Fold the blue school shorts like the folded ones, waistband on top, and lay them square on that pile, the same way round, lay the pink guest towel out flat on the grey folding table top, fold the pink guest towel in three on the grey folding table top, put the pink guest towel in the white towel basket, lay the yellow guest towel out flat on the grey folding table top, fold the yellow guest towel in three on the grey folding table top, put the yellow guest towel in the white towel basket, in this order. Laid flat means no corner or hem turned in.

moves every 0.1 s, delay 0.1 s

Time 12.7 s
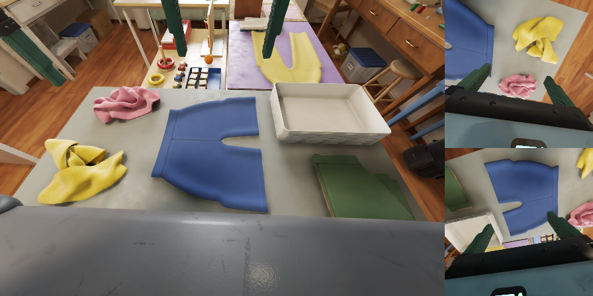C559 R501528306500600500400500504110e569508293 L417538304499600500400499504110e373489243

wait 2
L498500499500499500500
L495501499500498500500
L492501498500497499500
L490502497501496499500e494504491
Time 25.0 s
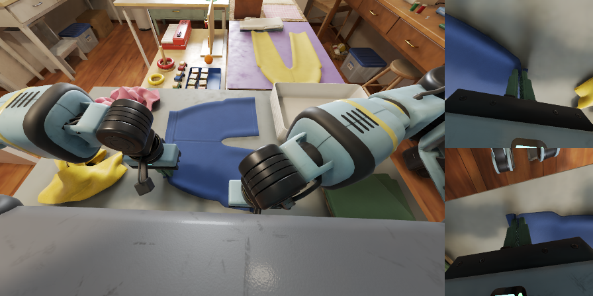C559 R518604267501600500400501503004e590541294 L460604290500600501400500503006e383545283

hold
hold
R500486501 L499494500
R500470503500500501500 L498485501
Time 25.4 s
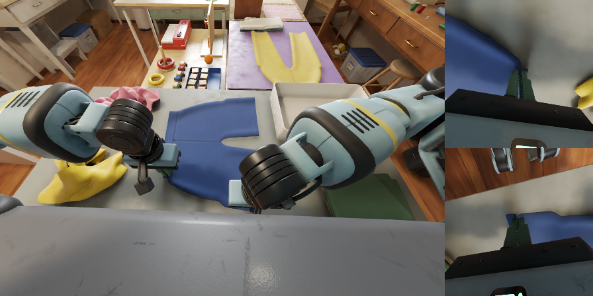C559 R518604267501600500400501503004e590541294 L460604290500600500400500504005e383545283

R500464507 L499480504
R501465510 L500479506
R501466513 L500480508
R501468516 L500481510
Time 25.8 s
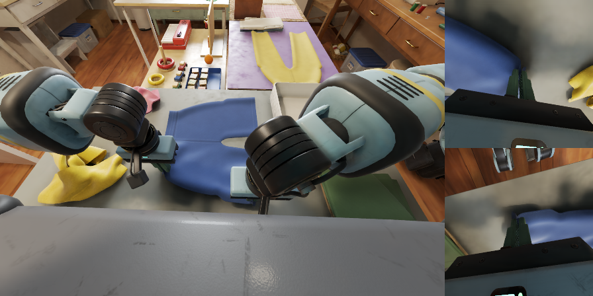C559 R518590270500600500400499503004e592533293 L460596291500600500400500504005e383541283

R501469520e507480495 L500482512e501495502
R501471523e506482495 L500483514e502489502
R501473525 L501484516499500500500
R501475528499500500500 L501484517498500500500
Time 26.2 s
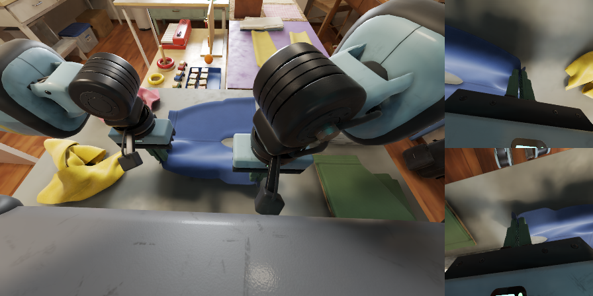C559 R518576278500600500400500503004e595525291 L460588296500600499400500504005e384537283

R501477531 L501487518497500500500
R502479533 L500488520497499500500
R502483534500500500500 L500490521497499500500
R501485536e496493500 L501492522497500500500
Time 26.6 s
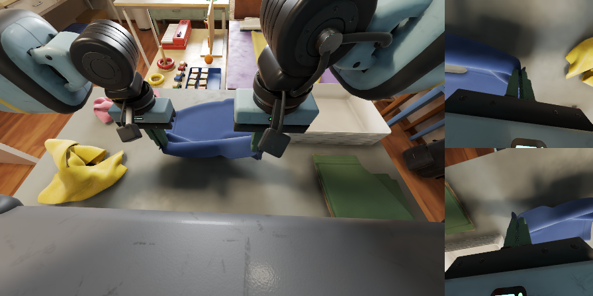C559 R519566291499600499400499503003e596522290 L460582304500600495400500503005e386535285

R501488538 L501493523497500500500
R502490539500500500500 L500494524497500501500
R502494539499500500500 L500496524497500501500
R502497540 L501499524497500500500
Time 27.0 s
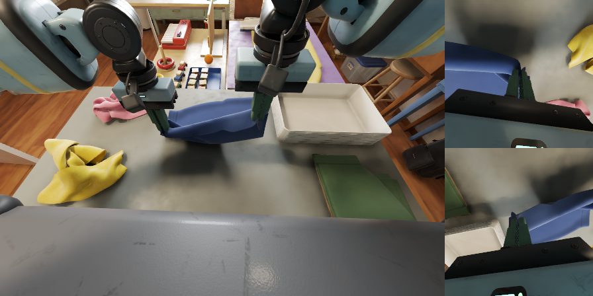C559 R519561307499600498400499503003e594520291 L460578314500599490400500503005e390534288

R502500540 L500501524498500500500e512496507
R501502537500500499500 L500502522498500500500e512497507
R501502523 L500501514
R501502508
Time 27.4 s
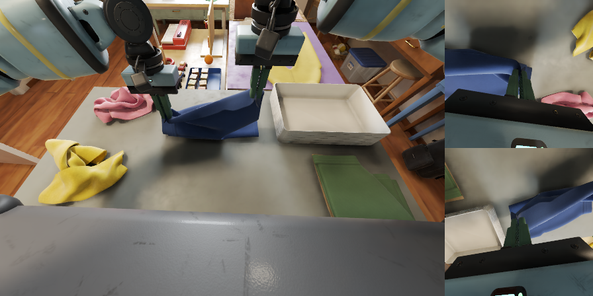C559 R520560324499600496400500503004e588521293 L461578324500599485400500503005e395533292

hold
hold
hold
hold
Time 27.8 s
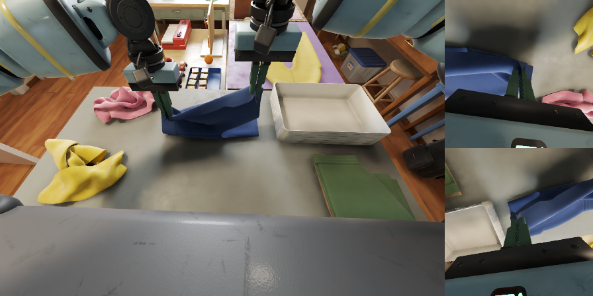C559 R520561326500600497400500503004e588521293 L461578325500599485400501503005e396533292

hold
hold
hold
hold
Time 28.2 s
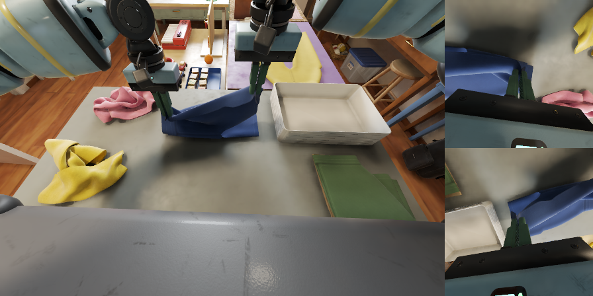C559 R520561326500600497400500503004e588521293 L461578325500599485400501503005e396533292

hold
hold
hold
hold
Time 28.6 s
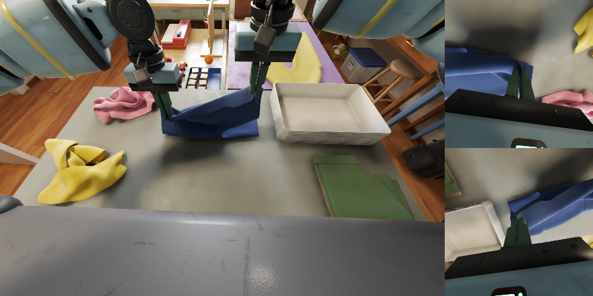C559 R520561326500600497400500503004e588521293 L461578325500599485400501503005e396533292

hold
hold
hold
hold
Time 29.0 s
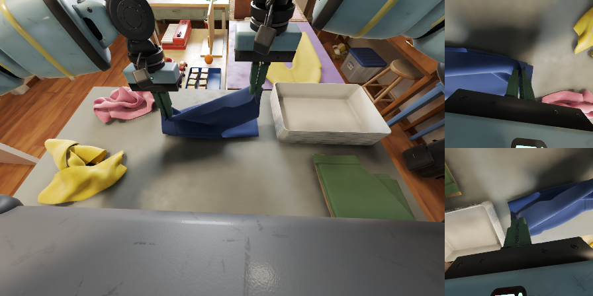C559 R520561326500600497400500503004e588521293 L461578325500599485400501503005e396533292

hold
hold
hold
hold
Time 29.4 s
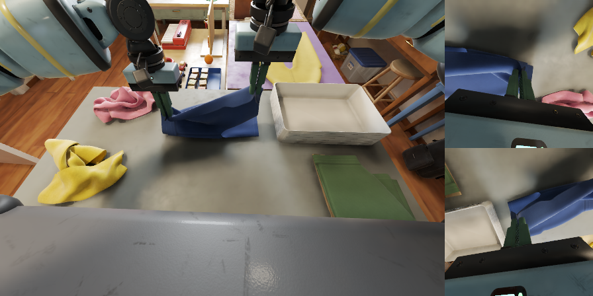C559 R520561326500600497400500503004e588521293 L461578325500599485400501503005e396533292

R500502501494500500500 L500501501495500501500
R499504501488500501500e491498502 L501502502490500501500
R499505501486500501500e488493502 L501503504489500501500
R500504501487500500500e487493502 L501502503489500501500
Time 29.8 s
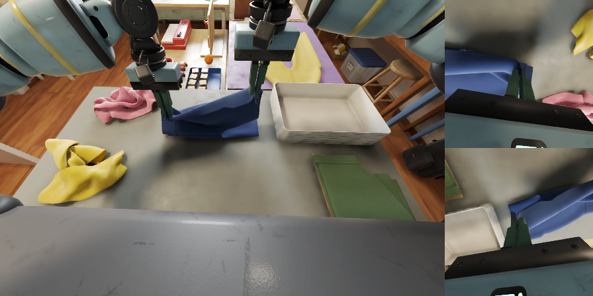C559 R520562327499599488400500503003e585521294 L461579325499597478400500503005e399534293

R500504500486500500500e486498503 L501502502489500501500e513498506
R500504501486501501500e485501504 L501502502489500501500e513493505
R500505501486500501500e484503504 L500502503489500501500e515492506
R499504501487500500500e482502504 L501501503489500500500e517492507
